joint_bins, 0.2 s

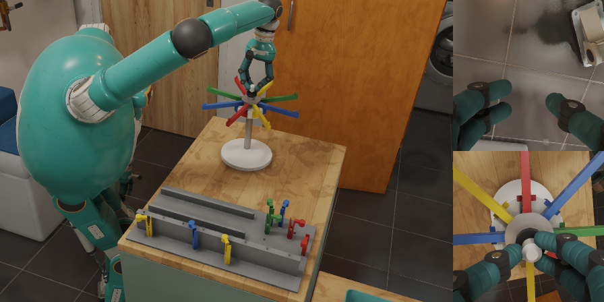R joints 138 51 -112 74 -45 93 80, 493 -147 1165, -11 -2 -99, -77 63 7, 8, tips 0 -13 145, 12 13 147, -12 12 146. L joints 17 39 -89 57 -148 18 -48, 67 331 372, -7 -6 -100, -36 -93 9, 30, tips 0 24 146, 12 -23 147, -12 -23 147. Torso joints 469. Base. Camera 132 -1375 1829, 19 79 -58, 98 -20 5

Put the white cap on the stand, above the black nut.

129 130 128 133 126 124 129 0 128 131 126 128 125 127 128 125 126 128 128 128 128 128 128 128 62 128 128 128 128 128 128 128 128 128 128 128 128 128
